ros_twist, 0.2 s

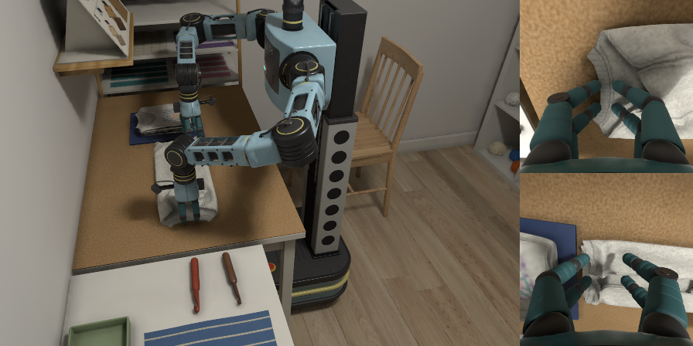R 391 -29 838, 3 0 -100, -14 99 0, 43, tips 19 -30 131, 19 30 131, -19 29 131, -19 -30 131. L 434 344 796, 0 0 -100, 1 -100 0, 14, tips 19 15 131, 19 -15 131, -19 -15 131, -19 15 131. Base. Camera 432 1284 1640, -17 -78 -60, -98 21 0

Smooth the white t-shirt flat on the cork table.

right_twist: {linear: {x: 0.000, y: 0.000, z: 0.000}, angular: {x: 0.00, y: 0.00, z: 0.00}}
right_gripper: {position: 0.043}
right_thumb: {thumb_x: 0.000, thumb_y: 0.000, thumb_z: 0.000}
right_index: {index_x: 0.000, index_y: 0.000, index_z: 0.000}
right_middle: {middle_x: 0.000, middle_y: 0.000, middle_z: 0.000}
right_ring: {ring_x: 0.000, ring_y: 0.000, ring_z: 0.000}
left_twist: {linear: {x: 0.000, y: 0.015, z: -0.003}, angular: {x: 0.00, y: 0.00, z: 0.00}}
left_gripper: {position: 0.014}
left_thumb: {thumb_x: 0.000, thumb_y: 0.000, thumb_z: 0.000}
left_index: {index_x: 0.000, index_y: 0.000, index_z: 0.000}
left_middle: {middle_x: 0.000, middle_y: 0.000, middle_z: 0.000}
left_ring: {ring_x: 0.000, ring_y: 0.000, ring_z: 0.000}
cmd_vel: {linear: {x: 0.000, y: 0.000}, angular: {z: 0.00}}
